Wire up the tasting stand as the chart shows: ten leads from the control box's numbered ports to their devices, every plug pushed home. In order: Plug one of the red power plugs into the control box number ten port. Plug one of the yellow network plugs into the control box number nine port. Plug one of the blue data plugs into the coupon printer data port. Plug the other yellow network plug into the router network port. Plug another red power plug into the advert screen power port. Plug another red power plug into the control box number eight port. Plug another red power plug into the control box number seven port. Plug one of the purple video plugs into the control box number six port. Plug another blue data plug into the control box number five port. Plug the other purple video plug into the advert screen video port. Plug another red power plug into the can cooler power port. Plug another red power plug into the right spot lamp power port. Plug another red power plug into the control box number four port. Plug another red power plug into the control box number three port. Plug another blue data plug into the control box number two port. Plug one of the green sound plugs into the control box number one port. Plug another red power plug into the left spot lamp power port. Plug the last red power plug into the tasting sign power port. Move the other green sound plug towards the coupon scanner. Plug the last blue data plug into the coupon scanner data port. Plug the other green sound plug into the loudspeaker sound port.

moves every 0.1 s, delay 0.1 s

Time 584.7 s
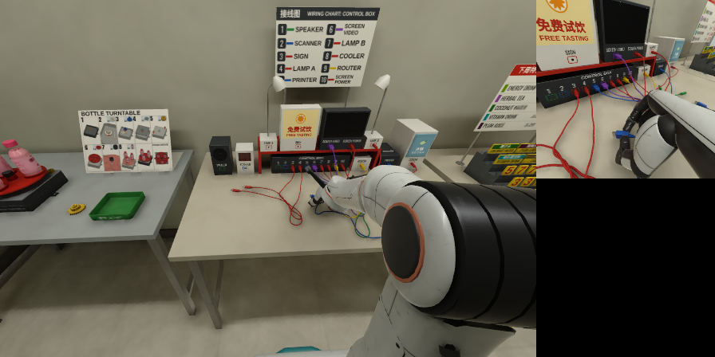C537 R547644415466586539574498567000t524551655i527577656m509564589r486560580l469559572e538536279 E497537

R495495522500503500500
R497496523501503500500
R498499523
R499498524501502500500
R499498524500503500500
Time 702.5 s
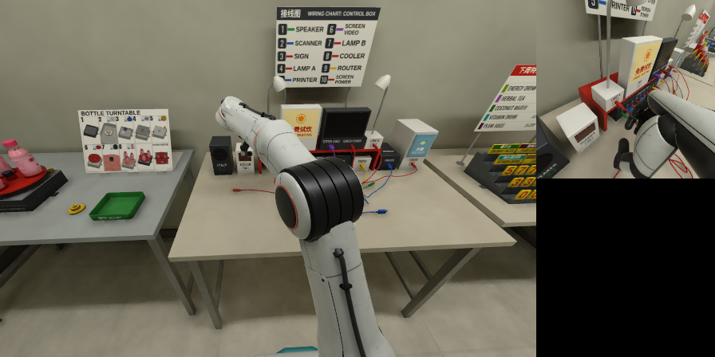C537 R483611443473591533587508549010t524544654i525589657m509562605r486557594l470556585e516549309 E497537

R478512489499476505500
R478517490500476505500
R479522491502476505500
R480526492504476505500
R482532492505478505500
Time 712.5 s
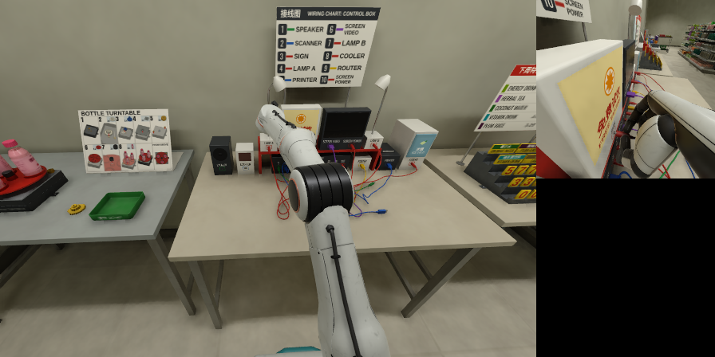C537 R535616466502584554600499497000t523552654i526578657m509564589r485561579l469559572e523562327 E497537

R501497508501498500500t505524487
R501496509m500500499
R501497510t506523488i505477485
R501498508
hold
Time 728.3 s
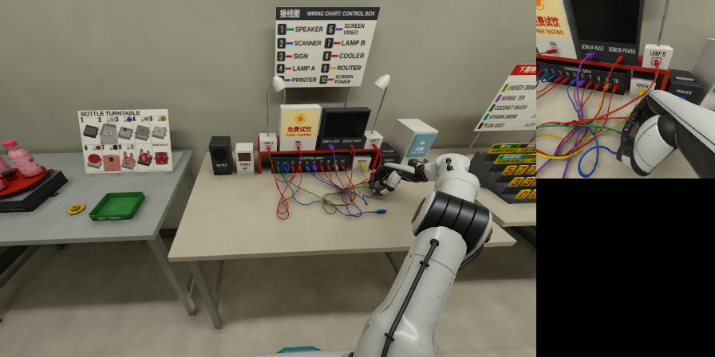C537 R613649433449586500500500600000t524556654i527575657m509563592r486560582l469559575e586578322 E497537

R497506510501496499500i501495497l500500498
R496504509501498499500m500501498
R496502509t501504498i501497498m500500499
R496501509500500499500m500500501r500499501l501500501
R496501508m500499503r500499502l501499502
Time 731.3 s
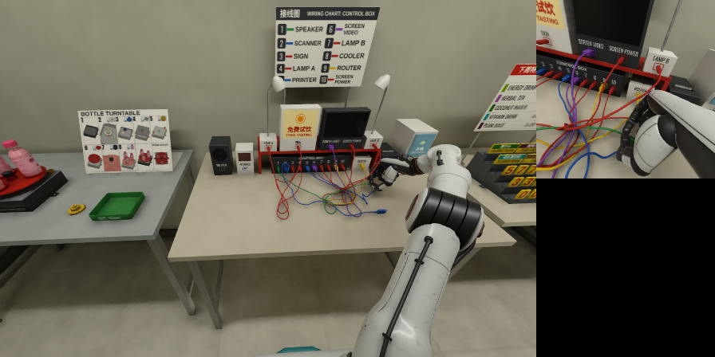C537 R615647437460591500502500600000t524556655i527575657m510563590r486560580l469559573e582576323 E497537

R499498498
R503494495500501500500
R507491491
R509489489501502500500
R508489488501503501500
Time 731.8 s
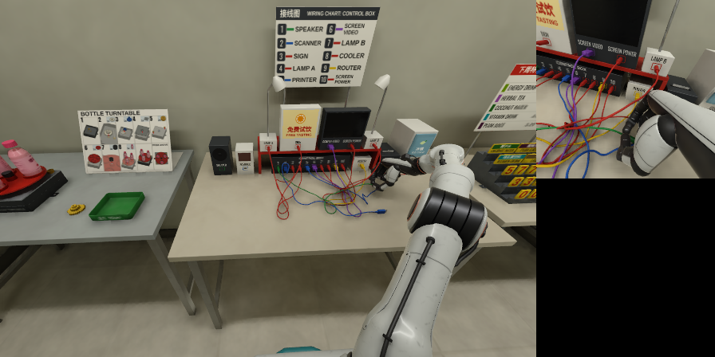C537 R616646435460591501503501600000t524556655i527575657m510564589r486561579l469559573e583575322 E497537

R506487484500504501500
R503487480499506500500
R500487478500507499500i501494497
R499487477500507500500t501507496i501493496
R495487478500509501500t501509496i501492496
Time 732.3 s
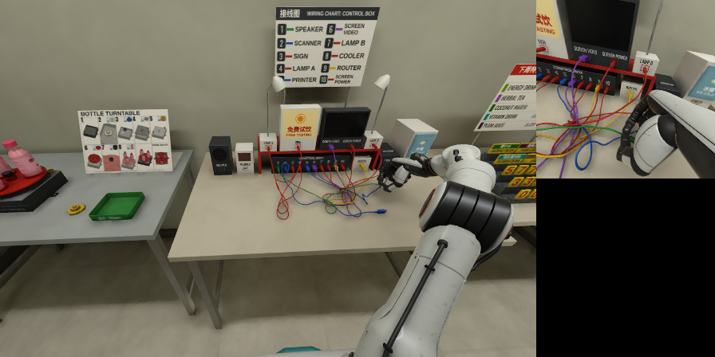C537 R619640427459591505512500599000t524556655i526575657m510564589r486561579l469559573e580564313 E497537

R489488479500511501500t501510495i502491495
R485488478500511501500t501511495i502490494
R486488479499511501500t502512494i503489493
R486488479499512501500t502510495i502490495
R487489480500511501500t501507496i501493496m500499501r500500501l501500501
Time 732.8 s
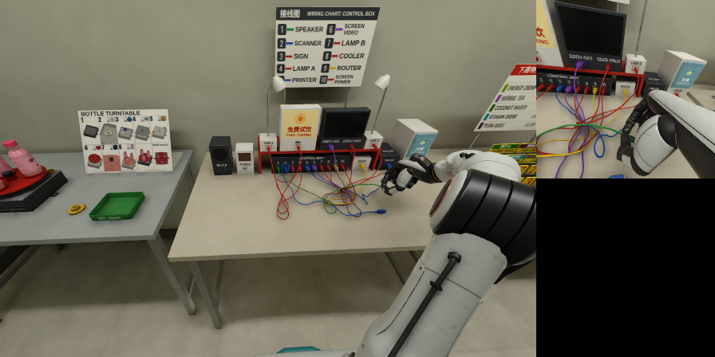C537 R614634416459590515532499595000t525556655i527575657m510564589r486561579l469559573e569549300 E497537

R491493487500506500500t499504498i498496498m500499503r500499503l501499502
R497497495499502500500m500498506r500498505l501498504
Rt500504498i500496498m499499506r500498505l501498504
Rm499499505r500499504l501499503
R498498499
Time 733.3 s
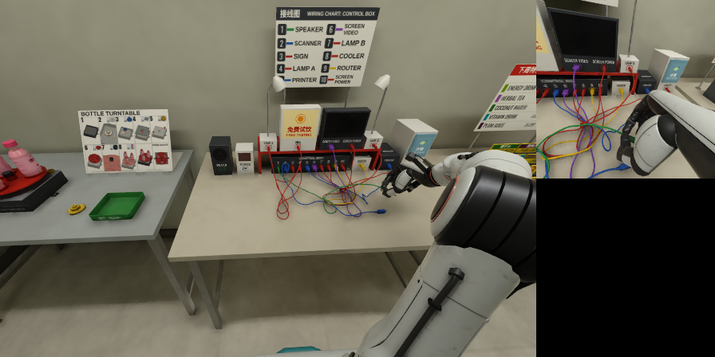C537 R611631410460590519543500590000t524556655i526575657m509562595r486559584l469557576e562544293 E497537

R491494493501502500500m500501500r499500500
R484490487503506500500m500501499r499500499l500501499
R481488485505511500500r500501498
R482490486506515501500
R483491486506517501500l501500500
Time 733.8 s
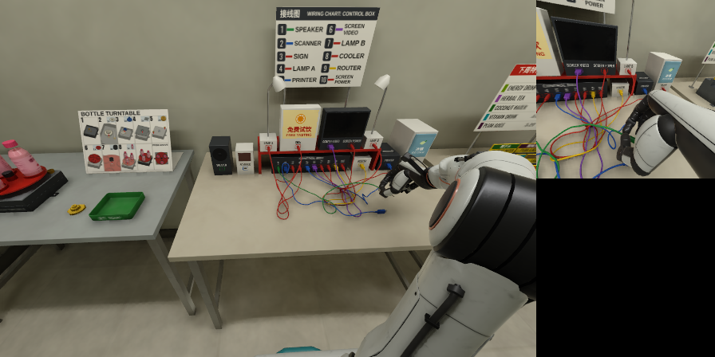C537 R606628407461589525548497588000t524556655i526575657m509562595r485559585l469557577e555539286 E497537

R483492486506518500500m500500501r500499501
R484492487507518500500l501499501
R484493488507517499500m500500502r500499502
R483493488506517499500m500500502l501499502
R482494488505516499500m500500502
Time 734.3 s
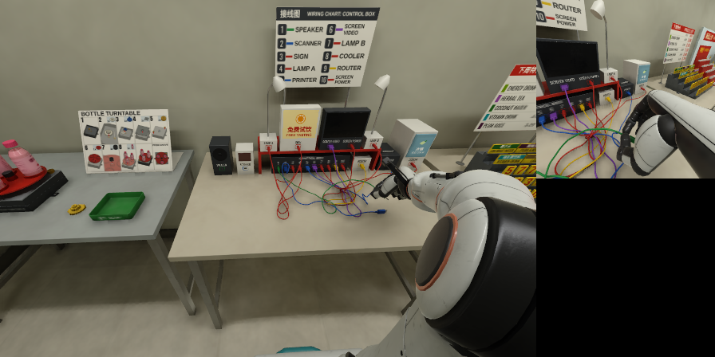C537 R598623402472583548574487566000t524556655i526575657m509562596r486559586l470557577e539535268 E497537

R482494489505515499500r500500501
R481495489505514500500
R481495490505513500500m500500501
R480496490505512500500
R480495491504512501500
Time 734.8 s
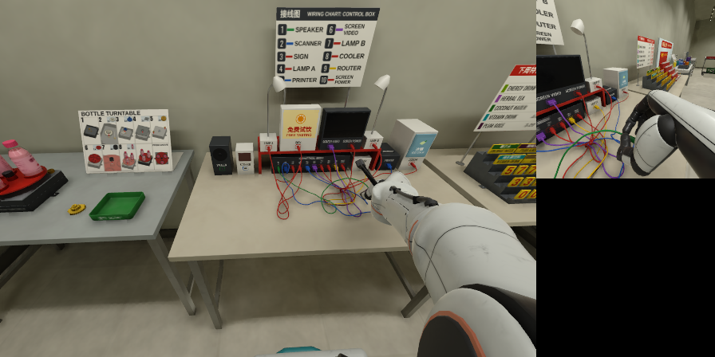C537 R589619395492576565591479536000t524556655i526575657m509562598r486558587l470556579e532535253 E497537

R479495492503512501500
R477495492503511502500
R476496492503511502500
R476495493502511503500
R475496494501511503500
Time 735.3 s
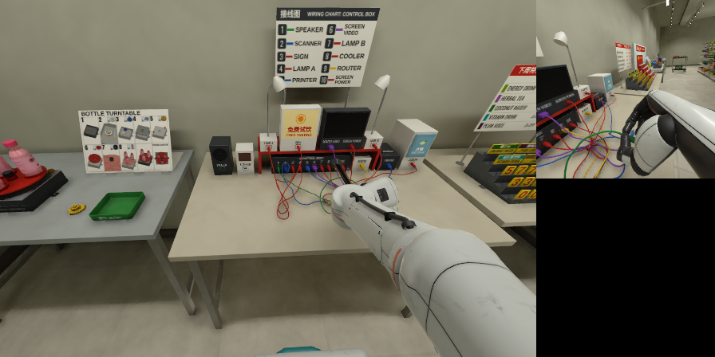C537 R579616391505571571597479514000t524556655i526575657m509562598r486558587l470556579e534536245 E497537

R473496495500511504500
R472496495500511504500
R471496495500511504500
R470496496499512505500
R468497497498513506500
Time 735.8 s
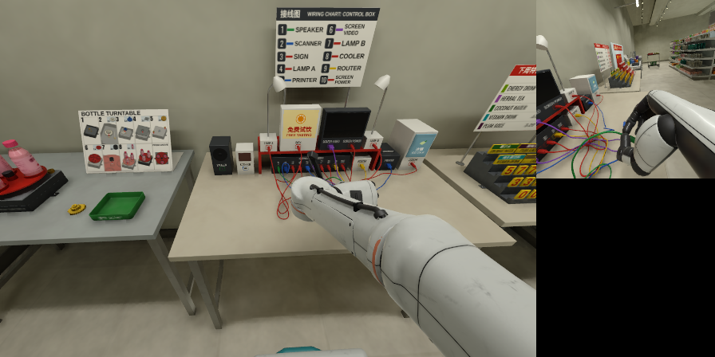C537 R565613385519569570598485488000t524556655i526575657m509562598r486558587l470556579e539536249 E497537

R466498497498514506500
R464499498497515506500
R462501499497516506500
R460504501496517507500
R458507503496518507500
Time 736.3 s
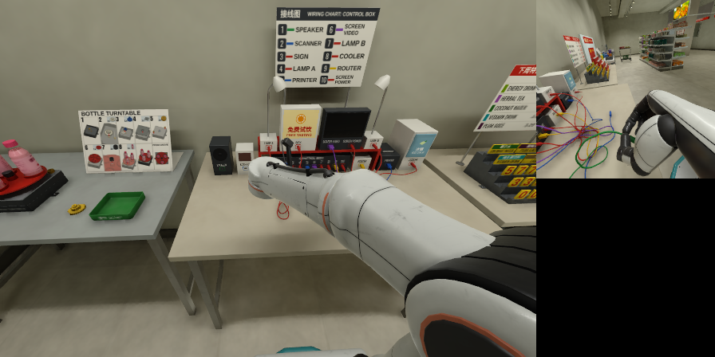C537 R549613382529573561593493464000t524556655i526575657m509562598r486558587l470556579e536534266 E497537

R457510505496517507500
R456512507496517508500
R456514508496516508500
R454517509496515507500
R454520511496513506500
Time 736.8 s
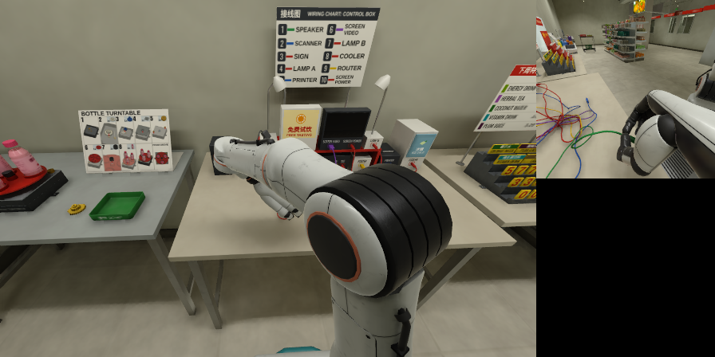C537 R526618382538582544575501434000t524556655i526575657m509562598r486558587l470556579e522539290 E497537

R456523512496510506500
R459526514497507505500
R461528515498505504500
R464530516499502503500
R467531516499499502500
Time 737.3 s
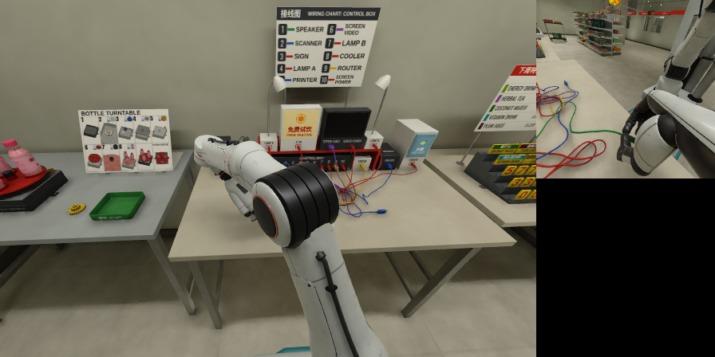C537 R500632386538588528558500419000t524556655i526575657m509562598r486558587l470556579e507553310 E497537

R473527514
R480521512501497501500
R490511508
R497503504
hold
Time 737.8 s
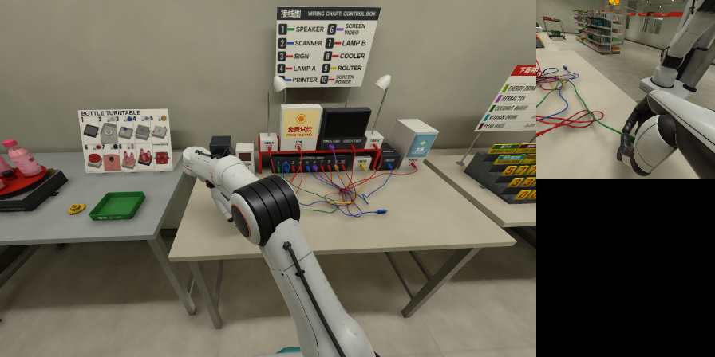C537 R487645392538589526559499419000t524556655i526575657m509562598r486558587l470556579e498565319 E497537

hold
Rm500501499r499500499l500501499
Rm500501498r499501498l500501498
Rm500501498
R502500500m500500498r500501498
hold
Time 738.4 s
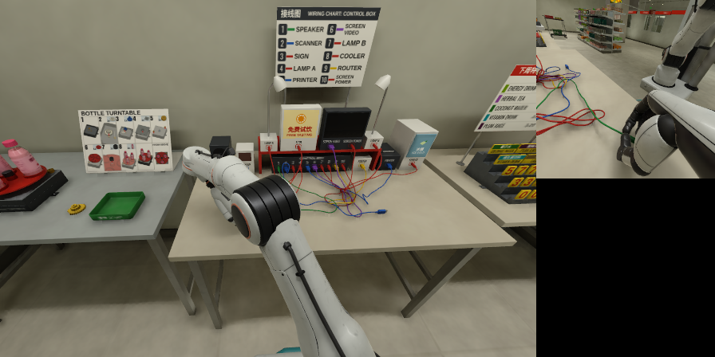C537 R487645393536589528559500420000t524556655i526575657m509563596r486559586l469557578e498565319 E497537

hold
hold
R502502501500501500500
R504506502
R504509502500502501500
R504508502
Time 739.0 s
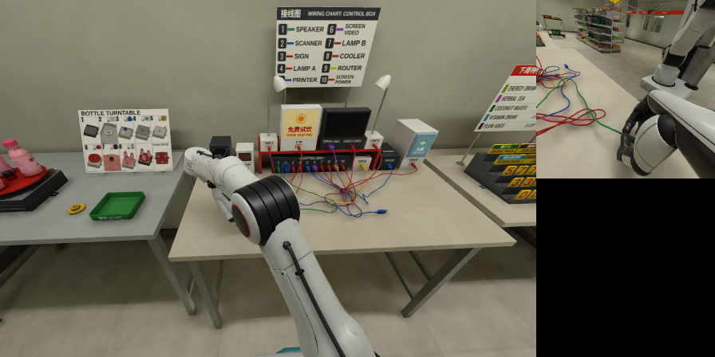C537 R487646394537589527559500419000t524556655i526575657m509562595r486559585l469557577e498566320 E497537

R505508503
R506507503l501500499
R507507503
R506506503
R504504501
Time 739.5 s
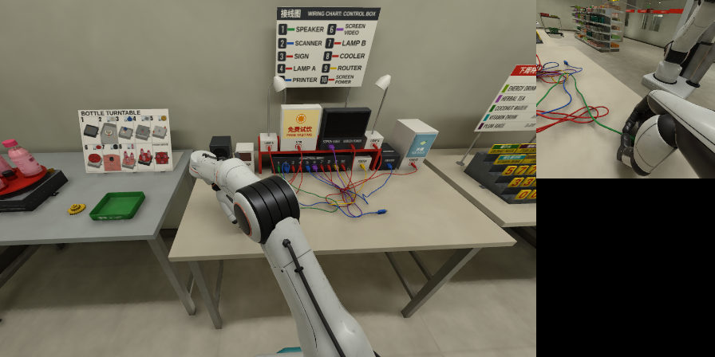C537 R490651395537589527558501418000t524556655i526575657m509562595r486559585l470557577e498567321 E497537

hold
hold
hold
hold
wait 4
R501499499t501503498i501498498l500500501
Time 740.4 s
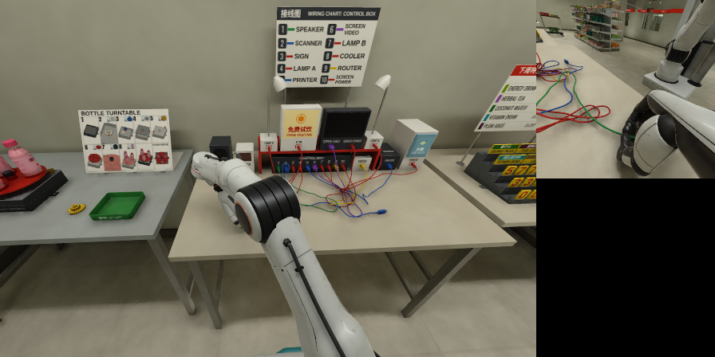C537 R491653396536589527558501418000t524556655i526575657m509562595r486559584l470557576e499568322 E497537

Rt500497499i499505499m500500503r500500503l501499502
Rt500490500i498512500m500498506r500501505l501497504
R501499499t500488501i498514500m500497507r500498508l501497505
Rm499498505r500497505
Rm499500503r500498504l500500502
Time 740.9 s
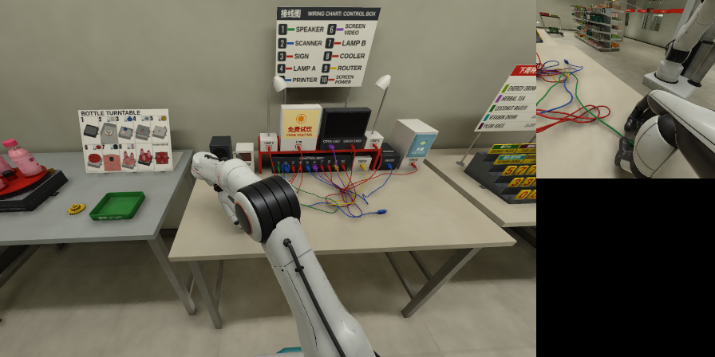C537 R491653396536589527558501418006t524546655i525587656m509560602r486558591l470554582e499567322 E497537

Rm500501502l500501502
Rm500502502
hold
Rl500501501
Rm500501501
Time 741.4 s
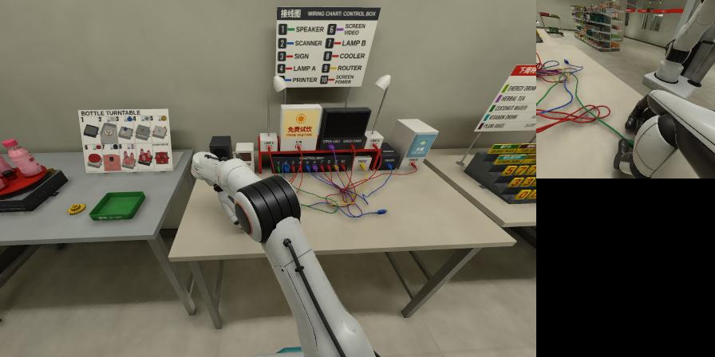C537 R491653396536589527558501418011t524544655i525590656m509561605r486557594l470555584e499567322 E497537

hold
Rl501500500
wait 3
R500495500
R499488501
R498483502
R498482503
